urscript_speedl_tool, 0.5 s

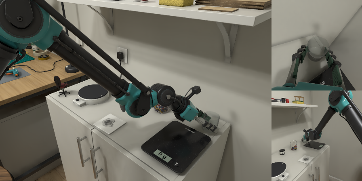R 291 509 659, 80 59 13, 16 0 -99, 58. Camera 540, 0 48 88, 100 1 0

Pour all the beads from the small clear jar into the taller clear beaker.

speedl(in_tool([0.000, 0.000, 0.000, 0.00, 0.00, 0.00]), a=5)
rq_move(74)
